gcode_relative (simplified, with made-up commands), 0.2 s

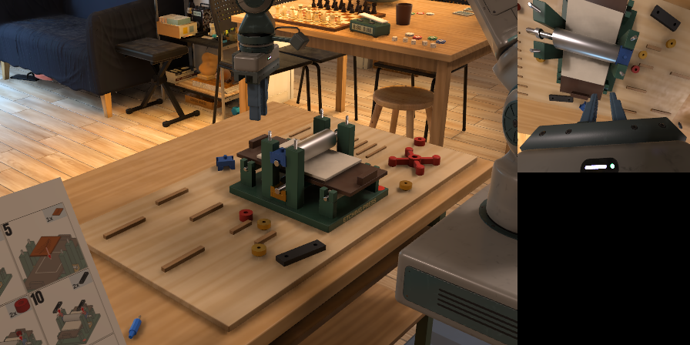R 583 54 186, -1 0 -100, -34 94 1, 22. Base. Camera -227 935 615, 61 -67 -42, -74 -67 -2

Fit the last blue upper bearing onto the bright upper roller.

G91 G1 X40.8 Y-12.3 Z-27.4 A0.0 B-0.5 C10.0 S21.7
